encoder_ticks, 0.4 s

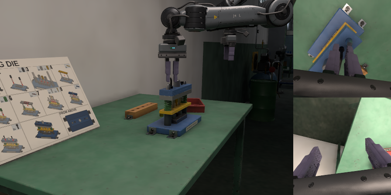R joints 48 73 -84 133 -71 -32 144, 245 -306 1091, 0 0 -100, 0 100 0, 94. L joints 31 5 8 60 -24 -92 -72, 595 311 1043, 0 1 -100, 100 6 0, 15. Torso joints 702. Base. Camera 650 1328 1160, 3 -98 -18, -100 -3 0
2593,2874,1092,3561,1237,1685,3690,94,2402,2105,2141,2735,1773,1001,1231,15,702,0,0,2048

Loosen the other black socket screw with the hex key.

2593,2875,1092,3561,1237,1685,3690,94,2355,2095,2199,2812,1741,967,1214,0,702,0,0,2048
